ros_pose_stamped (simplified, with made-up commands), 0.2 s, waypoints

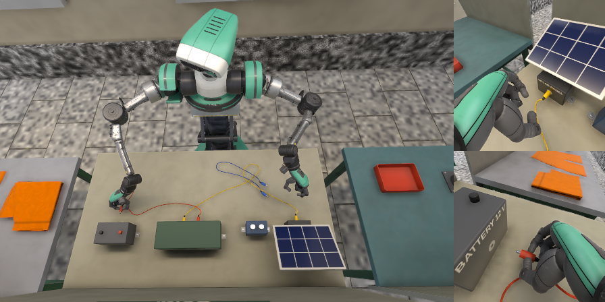R 602 -479 40, 45 -1 -89, -3 -100 0, 3, tips 19 33 106, 18 58 108, 7 45 63, -10 42 57, -22 41 51. L 569 372 161, 41 -23 -88, -50 -87 0, 16, tips 17 -25 106, 17 -69 108, 6 -44 74, -10 -41 66, -22 -39 60. Base. Camera 860 95 1211, -44 -2 -90, 1 100 -3
right_pose: {position: {x: 0.6024, y: -0.4792, z: 0.0398}, orientation: {x: 0.972, y: -0.017, z: 0.233, w: 0.002}}
right_gripper: {position: 0.0030}
right_thumb: {thumb_x: 0.0186, thumb_y: 0.0331, thumb_z: 0.1064}
right_index: {index_x: 0.0184, index_y: 0.0576, index_z: 0.1084}
right_middle: {middle_x: 0.0067, middle_y: 0.0447, middle_z: 0.0626}
right_ring: {ring_x: -0.0103, ring_y: 0.0418, ring_z: 0.0566}
right_little: {little_x: -0.0217, little_y: 0.0413, little_z: 0.0513}
left_pose: {position: {x: 0.5689, y: 0.3720, z: 0.1608}, orientation: {x: 0.938, y: -0.249, z: 0.234, w: 0.060}}
left_gripper: {position: 0.0159}
left_thumb: {thumb_x: 0.0172, thumb_y: -0.0253, thumb_z: 0.1062}
left_index: {index_x: 0.0173, index_y: -0.0687, index_z: 0.1077}
left_middle: {middle_x: 0.0063, middle_y: -0.0437, middle_z: 0.0740}
left_ring: {ring_x: -0.0102, ring_y: -0.0406, ring_z: 0.0663}
left_little: {little_x: -0.0217, little_y: -0.0387, little_z: 0.0598}
base: {forward: 0.0000, left: 0.0000, turn_left: 0.000}

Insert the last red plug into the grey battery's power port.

right_pose: {position: {x: 0.6176, y: -0.4793, z: 0.0334}, orientation: {x: 0.972, y: -0.024, z: 0.235, w: 0.003}}
right_gripper: {position: 0.0000}
right_thumb: {thumb_x: 0.0186, thumb_y: 0.0401, thumb_z: 0.1024}
right_index: {index_x: 0.0204, index_y: 0.0476, index_z: 0.1024}
right_middle: {middle_x: 0.0067, middle_y: 0.0445, middle_z: 0.0626}
right_ring: {ring_x: -0.0102, ring_y: 0.0425, ring_z: 0.0559}
right_little: {little_x: -0.0215, little_y: 0.0419, little_z: 0.0505}
left_pose: {position: {x: 0.5685, y: 0.3723, z: 0.1611}, orientation: {x: 0.938, y: -0.249, z: 0.234, w: 0.060}}
left_gripper: {position: 0.0162}
left_index: {index_x: 0.0172, index_y: -0.0695, index_z: 0.1075}
left_middle: {middle_x: 0.0063, middle_y: -0.0437, middle_z: 0.0739}
left_ring: {ring_x: -0.0102, ring_y: -0.0407, ring_z: 0.0658}
left_little: {little_x: -0.0214, little_y: -0.0386, little_z: 0.0598}
base: {forward: 0.0001, left: 0.0000, turn_left: 0.000}
